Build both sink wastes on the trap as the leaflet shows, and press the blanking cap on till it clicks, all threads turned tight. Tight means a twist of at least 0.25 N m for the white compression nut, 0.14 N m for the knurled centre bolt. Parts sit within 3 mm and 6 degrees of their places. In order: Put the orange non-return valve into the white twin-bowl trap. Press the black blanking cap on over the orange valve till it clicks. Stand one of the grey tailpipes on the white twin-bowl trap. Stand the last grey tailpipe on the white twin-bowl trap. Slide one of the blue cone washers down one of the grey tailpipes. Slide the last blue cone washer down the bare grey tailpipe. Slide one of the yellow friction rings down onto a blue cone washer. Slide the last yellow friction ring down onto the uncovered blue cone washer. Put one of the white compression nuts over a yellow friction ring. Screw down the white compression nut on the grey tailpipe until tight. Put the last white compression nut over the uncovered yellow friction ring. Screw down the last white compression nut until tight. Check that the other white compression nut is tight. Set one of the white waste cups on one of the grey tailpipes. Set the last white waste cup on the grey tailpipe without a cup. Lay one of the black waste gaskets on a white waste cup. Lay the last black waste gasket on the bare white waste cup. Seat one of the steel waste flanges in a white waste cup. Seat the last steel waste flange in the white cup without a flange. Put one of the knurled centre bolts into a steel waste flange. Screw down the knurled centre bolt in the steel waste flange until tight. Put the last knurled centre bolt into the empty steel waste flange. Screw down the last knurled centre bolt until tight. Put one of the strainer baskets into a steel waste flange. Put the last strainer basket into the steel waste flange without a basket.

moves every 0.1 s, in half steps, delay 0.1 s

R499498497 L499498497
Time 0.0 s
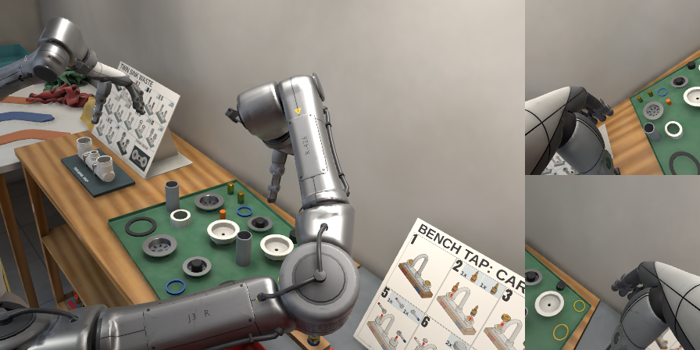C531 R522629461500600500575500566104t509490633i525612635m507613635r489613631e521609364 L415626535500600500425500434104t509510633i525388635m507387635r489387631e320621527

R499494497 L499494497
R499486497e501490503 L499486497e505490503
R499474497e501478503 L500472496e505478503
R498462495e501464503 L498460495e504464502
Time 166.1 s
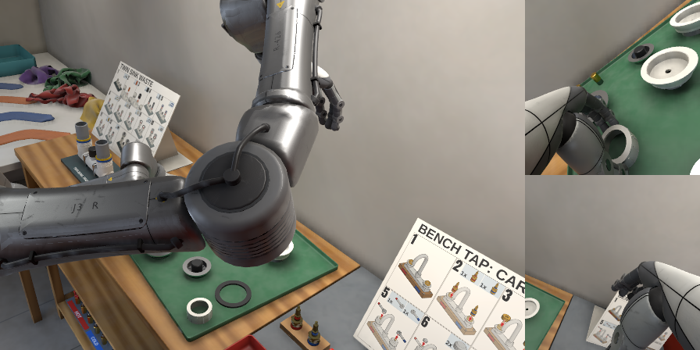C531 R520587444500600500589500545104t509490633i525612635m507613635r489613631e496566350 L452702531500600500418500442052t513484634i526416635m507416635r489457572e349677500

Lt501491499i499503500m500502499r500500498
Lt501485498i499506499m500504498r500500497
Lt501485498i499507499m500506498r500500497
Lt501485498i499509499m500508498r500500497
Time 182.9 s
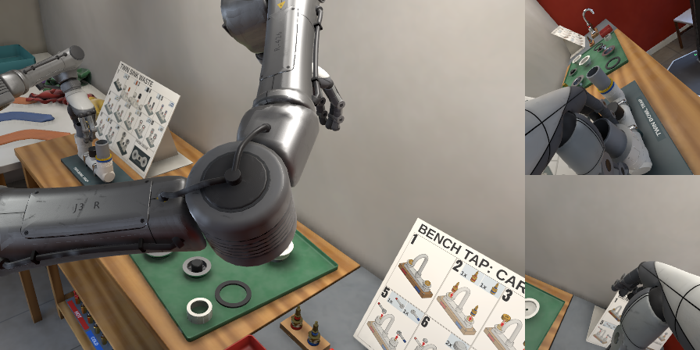C531 R520587444500600500589500545104t509490633i525612635m507613635r489613631e496567350 L361681612501600499428501570049t513483634i526418636m507419636r489453560e324622550

Lt498488498
L497496496500500500500t498488498i499512498
Lt498488498
Lt498487498i499511498
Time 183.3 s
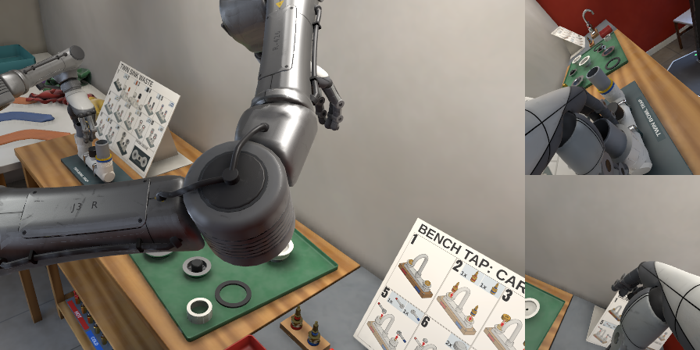C531 R520587444500600500589500545104t509490633i525612635m507613635r489613631e496566350 L361681612501600499429501570049t513484634i526418636m507419635r489453560e325622550

L497496496t498487498
Lt498487498
Lt498487498m500509498
L497496496t498487498
Lt497487498
Lt498490499i499507499m500507498
L496496498t499496500i500502500m500502500
L496494500502498501500t500501500i500499500m500499500
L496494500502494501500
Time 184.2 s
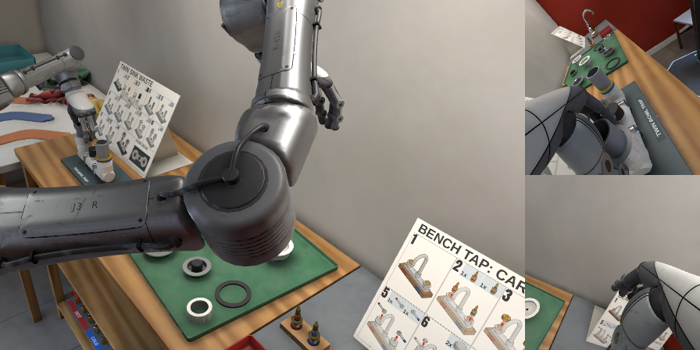C531 R520587444500600500589500545104t509490633i525612635m507613635r489613631e496567350 L361681612501600499428501570049t513484634i526418636m507419636r489453560e324622550

L496496498502486501500t500501500i500500499m500500499
L496498498500464500500t500502500i499500500m500500499
L497498496500438500500t499503500i500498500m500499500
L497496496500414500500t499505500i499494500m500494500r500501503
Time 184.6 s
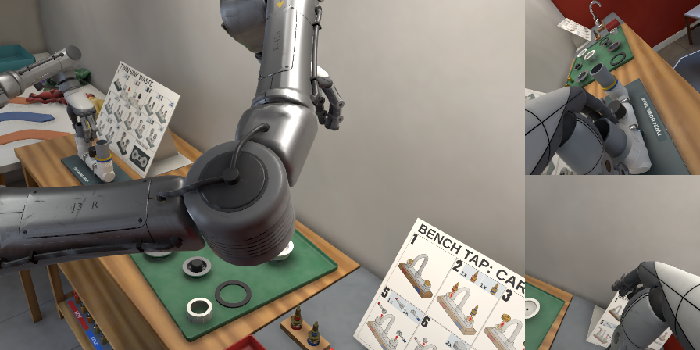C531 R520587444500600500589500545104t509490633i525612635m507613635r489613631e496567350 L361681612500600500420500560053t513485634i526415635m507416635r489453560e320624548

L497496496500400500500t500503500i499494500m500493500r500501506
L497496496501392498500t500501500i499496500m500495500
L500496496502390496500t500499500i500499500m500499500r500501506
L500496496504392497500i500501500m500501500r500502505e450554434
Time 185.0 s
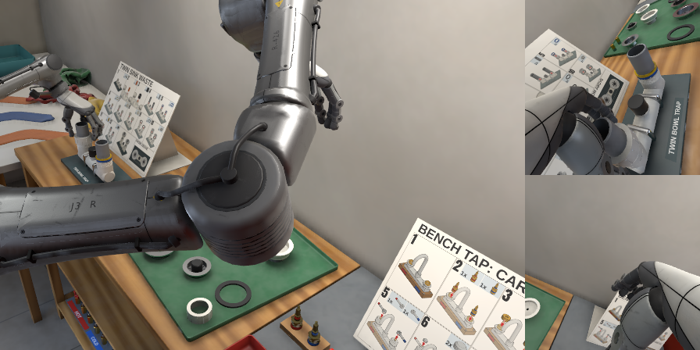C531 R520586444500600500589500545104t509490633i525612635m507613635r489613631e496567350 L361681612498600499400498497064t512489634i525409636m507409636r489454566e301632536

L502496496504392497500r500502504
L502496496504392497500i500501500e509572450
L502498496503392499500
L501498498503392499500r500500501
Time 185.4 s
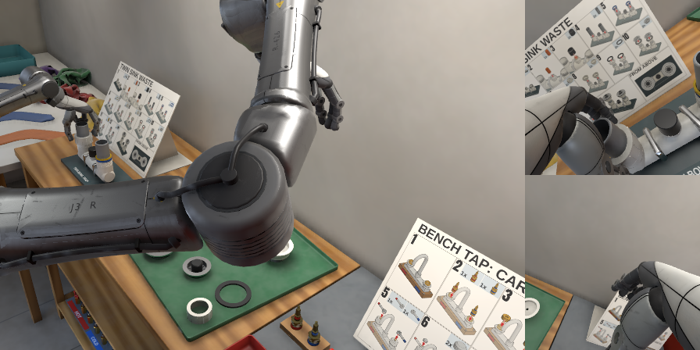C531 R520587444500600500589500545104t509490633i525612635m507613635r489613631e496567350 L360681612499600499431499427062t512488634i525410636m507410636r489456571e294644523

L503496499503392499500
L501496498502390501500
L502496496501394503500
L502496496501406503500
